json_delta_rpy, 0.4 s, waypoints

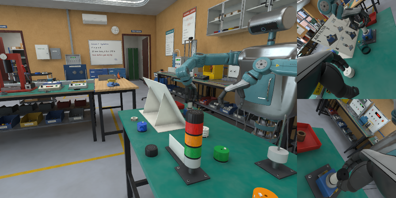R 493 -185 121, -1 1 -100, -94 -34 0, 33, tips 15 23 125, 23 71 126, 7 71 126. L 463 133 164, 0 0 -100, -71 71 0, 60, tips 15 -9 124, 21 -84 125, 4 -84 125. Base. Camera 1084 731 398, -29 -92 -25, -95 31 -2

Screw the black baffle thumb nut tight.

{"right": {"position": {"x": 1.5, "y": -1.9, "z": -0.2}, "rotation": {"roll": -0.8, "pitch": -0.2, "yaw": 7.2}, "grip": 0.15, "thumb": {"thumb_x": 1.1, "thumb_y": 15.2, "thumb_z": -3.7}, "index": {"index_x": -0.8, "index_y": -6.5, "index_z": -1.7}, "middle": {"middle_x": -0.4, "middle_y": -6.0, "middle_z": -2.3}}, "left": {"position": {"x": 0.1, "y": -0.2, "z": -0.3}, "thumb": {"thumb_x": 0.1, "thumb_y": 0.2, "thumb_z": 0.0}, "index": {"index_x": 0.0, "index_y": 0.5, "index_z": 0.0}, "middle": {"middle_x": 0.0, "middle_y": 0.3, "middle_z": 0.0}}, "base": {"forward": 0.0, "left": 0.1, "turn_left": 0.0}}
